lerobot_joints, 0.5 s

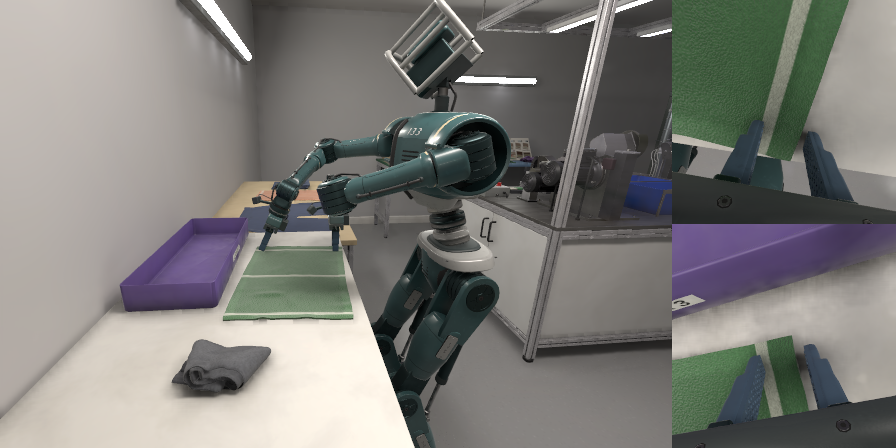R joints 82 36 -107 94 56 -60 76, 548 -164 868, 42 -3 -91, -6 -100 0, 39. L joints 71 -11 -98 87 71 -85 97, 301 -145 865, 1 1 -100, -5 -100 -1, 39. Torso joints 432. Base. Camera 426 918 1276, -11 -95 -30, -99 11 1
{"right_j1.pos": 82.4, "right_j2.pos": 35.6, "right_j3.pos": -107.4, "right_j4.pos": 94.4, "right_j5.pos": 55.8, "right_j6.pos": -60.5, "right_j7.pos": 76.1, "right_grip.pos": 35, "left_j1.pos": 70.8, "left_j2.pos": -11.1, "left_j3.pos": -98.1, "left_j4.pos": 86.6, "left_j5.pos": 71.2, "left_j6.pos": -85.4, "left_j7.pos": 96.9, "left_grip.pos": 36, "t1.pos": 432.1, "forward.pos": 0.0, "left.pos": 0.0, "turn_left.pos": 0.0}

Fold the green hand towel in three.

{"right_j1.pos": 82.2, "right_j2.pos": 35.3, "right_j3.pos": -107.5, "right_j4.pos": 93.8, "right_j5.pos": 55.9, "right_j6.pos": -60.6, "right_j7.pos": 75.8, "right_grip.pos": 0, "left_j1.pos": 70.5, "left_j2.pos": -10.9, "left_j3.pos": -98.3, "left_j4.pos": 86.4, "left_j5.pos": 71.1, "left_j6.pos": -84.7, "left_j7.pos": 96.6, "left_grip.pos": 0, "t1.pos": 431.2, "forward.pos": -0.1, "left.pos": 0.0, "turn_left.pos": 0.0}
